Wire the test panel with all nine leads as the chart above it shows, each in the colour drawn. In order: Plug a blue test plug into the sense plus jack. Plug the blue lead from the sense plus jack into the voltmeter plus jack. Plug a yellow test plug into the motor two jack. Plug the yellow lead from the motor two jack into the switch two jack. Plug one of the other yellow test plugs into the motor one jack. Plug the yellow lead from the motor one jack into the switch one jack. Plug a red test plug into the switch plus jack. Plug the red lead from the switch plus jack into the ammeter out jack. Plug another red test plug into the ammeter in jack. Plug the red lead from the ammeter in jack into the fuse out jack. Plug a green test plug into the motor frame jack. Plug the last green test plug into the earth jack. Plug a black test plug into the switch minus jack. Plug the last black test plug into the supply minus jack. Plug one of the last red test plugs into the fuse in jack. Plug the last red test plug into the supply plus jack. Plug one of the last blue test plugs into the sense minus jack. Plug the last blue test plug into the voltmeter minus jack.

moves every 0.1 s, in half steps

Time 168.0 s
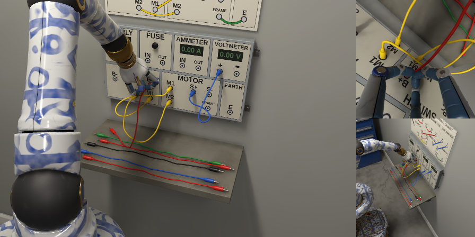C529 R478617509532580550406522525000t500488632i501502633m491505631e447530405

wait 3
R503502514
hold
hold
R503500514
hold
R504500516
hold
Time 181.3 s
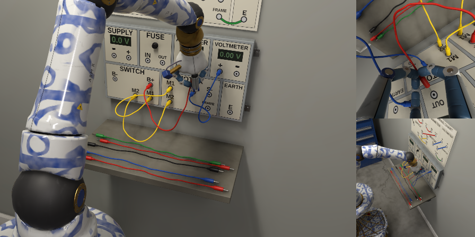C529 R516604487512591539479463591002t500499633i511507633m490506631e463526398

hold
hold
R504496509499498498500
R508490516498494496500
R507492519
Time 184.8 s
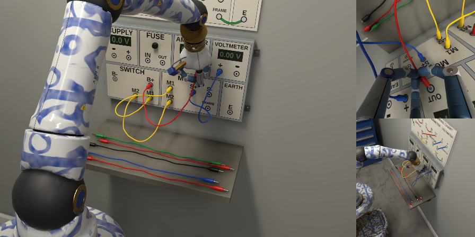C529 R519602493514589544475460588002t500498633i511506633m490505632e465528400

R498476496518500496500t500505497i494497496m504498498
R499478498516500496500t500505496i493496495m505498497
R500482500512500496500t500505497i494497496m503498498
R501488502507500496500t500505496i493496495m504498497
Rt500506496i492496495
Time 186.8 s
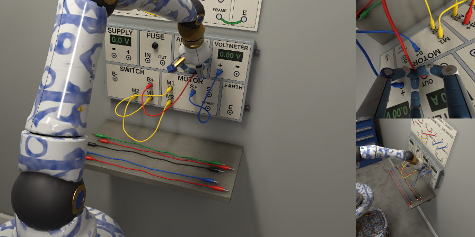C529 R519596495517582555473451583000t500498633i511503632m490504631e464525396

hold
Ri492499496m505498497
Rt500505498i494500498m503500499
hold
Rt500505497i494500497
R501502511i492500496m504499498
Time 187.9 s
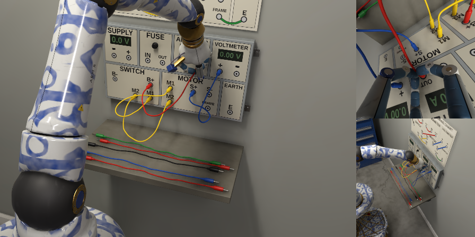C529 R519596497517582554473451583001t500498633i512503632m490504631e464525396

hold
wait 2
R501500511
R499502512
R500502513
hold
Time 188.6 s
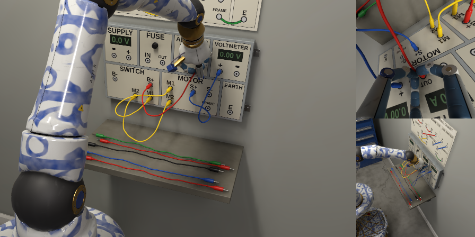C529 R519596497517582554473451583001t500498633i512503632m490504631e464526397

hold
Rt500507495i490499494m506498496
R501502511t500500497i494501496m503500498
R501498506t500489500i500505499m497504500
R498494501t500484502i504507501m494506502
R496492487t500484502i504508501m493506502
R492488470t500489500i505507502m495503502
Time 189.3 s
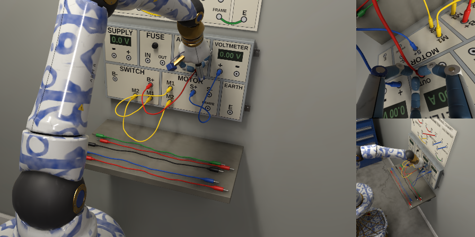C529 R519595497517582555473451583014t500486634i514506632m487508632e464525396

R489484454t500497499i502503501
R484482441496500502500t500501499i501500500
R479488426493502504500
R479498417487502506500
R480510410480500510500
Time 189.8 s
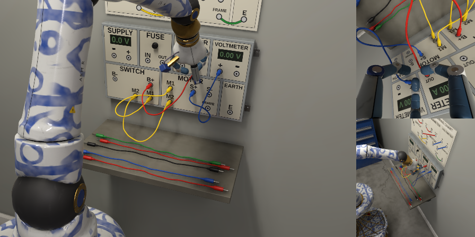C529 R515592482516583553474452584023t500481633i517510633m483510633e460518382

R480520410475500512500
R481530409470502515500
R483538408463502516500
R490548411461502517500
R498552419466502517500
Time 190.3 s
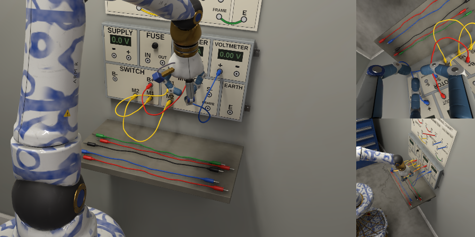C529 R510600456505596528480473594023t500481633i517510633m483510633e460516375

R508560427470504515500
R520568437475504512500
R532578448480506510500
R542586459486506507500
R552592465488506504500
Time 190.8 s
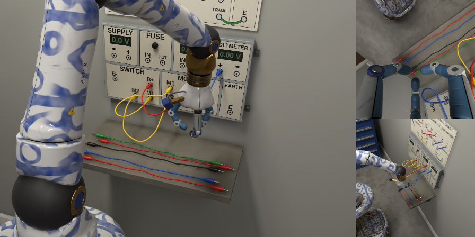C529 R515619440496599509486490599023t500481633i517510633m483510633e465519384

R556594470492506502500e539534561
R557592476495508503500e544540561
R557586485496508502500
R557576503496506500500
R556564523497504499500
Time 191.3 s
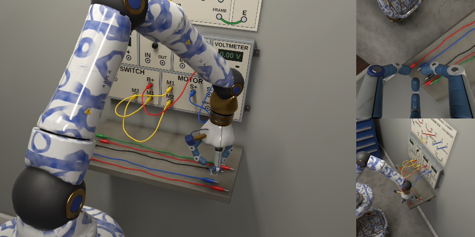C529 R530642435493600503492496600023t500481633i517510633m483510633e477531399

R554550547498504501500
R553538565500506500500
R544526585
R535518597501502497500
R523512596501502497500
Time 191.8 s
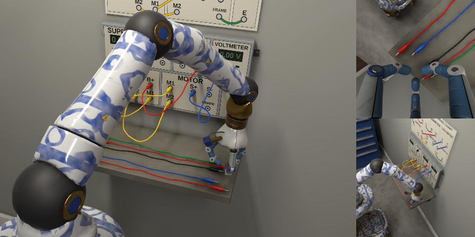C529 R542652452492600501495498600023t500481633i517510633m483510633e488548412

R511510590
R502506575
R494502561
R494500541
R495500527
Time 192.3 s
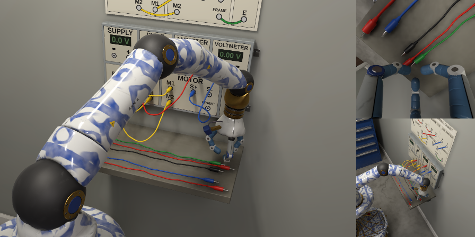C529 R543654469493600501495498600023t500481633i517510633m483510633e490559419

R497500513
R498498505
hold
hold
R493502499500496500500t500503500i498499500m503498500
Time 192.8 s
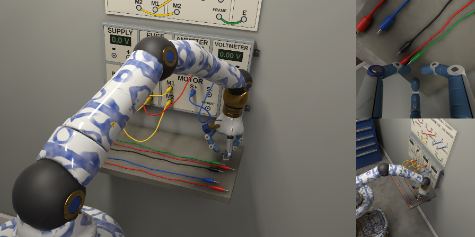C529 R543654471493600502496498600023t500481633i517510633m483510633e490560420

R486504498500490500500t500505500i496498500m505497500
R478508495503484501500t500505500i496498500
R471514495503480501500t500504500i496497500m505497499e483486502
R472518494502482499500t500504500i496497500
R479520497500486500500t500501499i498499499m503499498
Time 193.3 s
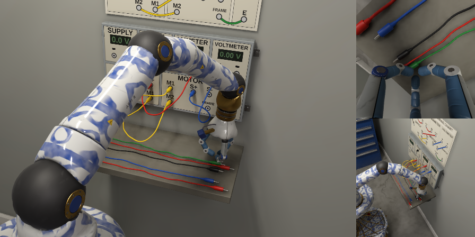C529 R537657470493600503482496598010t500487633i512507633m489506632e487557420

R488516499500492500500t500503498i495498497m505497497
R496512500500496500500t500500499i499500500m501500500
Rt500502499i496498498m503498499
Rt500504498i495497497m504498497
Rt500500501i500499500m500500501
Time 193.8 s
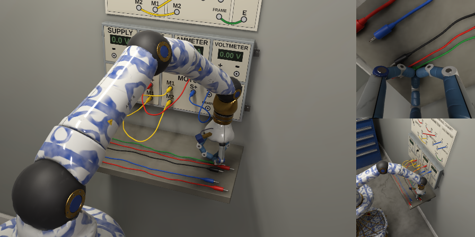C529 R535660470493600502478496598002t500490631i508505630m493504630e487558420

Rt500499502i502501502m497502502
hold
R500502500m498501501
hold
R498504501
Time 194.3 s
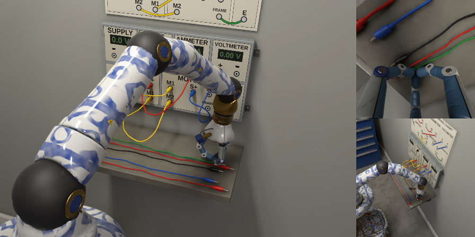C529 R535660470493600502478496598006t500489633i509505632m491505632e487558420

R498506501
R499506498
R499506498
R500500500
Rt500499501
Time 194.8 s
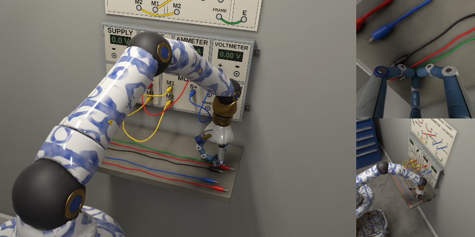C529 R535661470493600502478496598005t500490632i509505632m491505632e487558421

hold
hold
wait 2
R501500502t500499501
R502500504
R504502509
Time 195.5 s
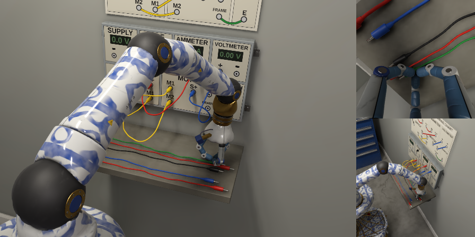C529 R535661470493600502478496598006t500489633i509505632m491505632e487558421

R506502513
R508500516t500499501
R510500520
R510502520
R509500518
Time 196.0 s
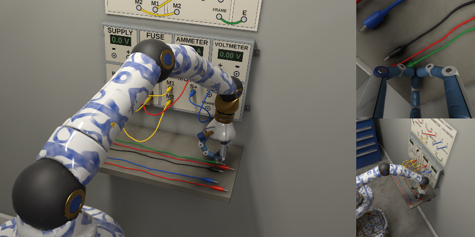C529 R537661475493600502478496598006t500489633i509505632m491505632e489563422

R505496511
R503490505t500500499
R503478501
R503466501
R504458498
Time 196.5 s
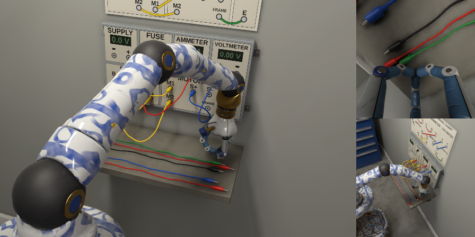C529 R538658476493600502478496598006t500489632i509505632m491505632e489563422

R504456498
R502470499
hold
R500500500
hold
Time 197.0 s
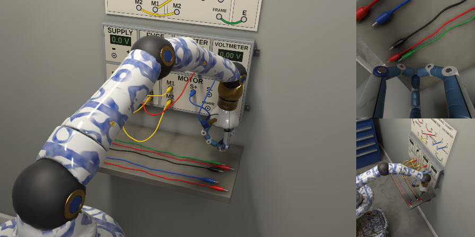C529 R539651476493600502478496598006t500489632i509505632m491505632e489560421

hold
hold
R502502495500504500500t500494500i505503500m495503500
R505504488499510498500t500492500i507504500m493504500
R511508481497518499500
R512510479498522501500
